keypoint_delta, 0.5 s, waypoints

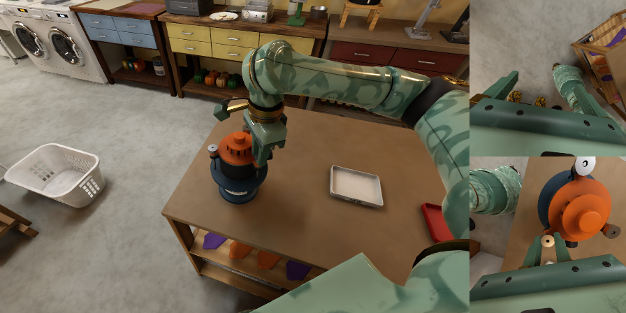R 59 363 327, 0 100 -1, -31 1 95, 25. L -508 215 91, 0 100 0, 92 0 39, 110. Base. Head -23 48. Camera 573, 0 74 67, 100 0 0

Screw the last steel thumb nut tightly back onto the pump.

R500507499490500525509500480 L500500500 B500500500
